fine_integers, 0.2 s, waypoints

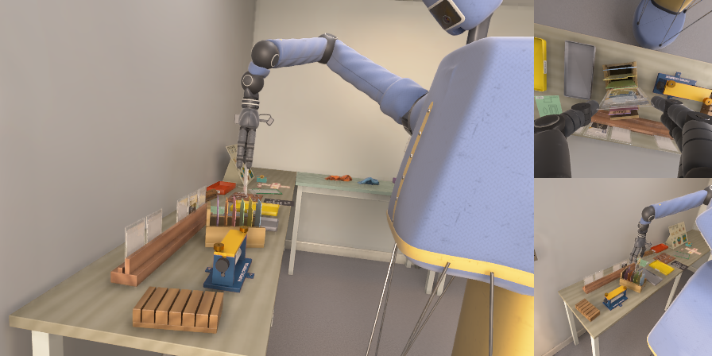R 652 -162 302, 1 0 -100, -30 96 0, 95, tips 0 -51 177, 15 55 178, -15 77 178. Camera 299 844 428, 25 -95 -17, -96 -27 9
65212,-16152,30227,-4680,30919,-24,9465,0,-5117,17726,1517,5546,17836,-1517,7650,17823

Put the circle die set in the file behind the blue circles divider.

62813,-18274,29396,-4966,30969,-13,9078,0,-4930,17723,1517,5228,17834,-1517,7594,17815
